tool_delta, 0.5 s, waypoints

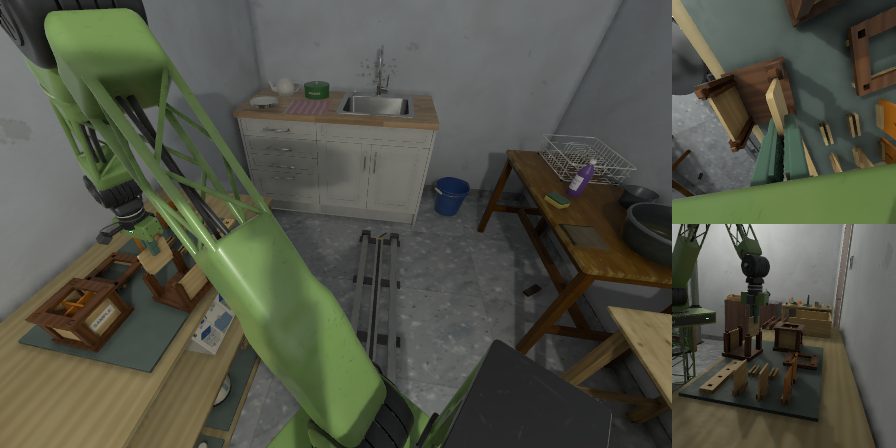R -538 606 579, 0 100 0, -94 0 33, 5. Base. Camera 767, 0 64 76, 100 0 0

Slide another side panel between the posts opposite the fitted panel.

R500500516500500500495 B500500500
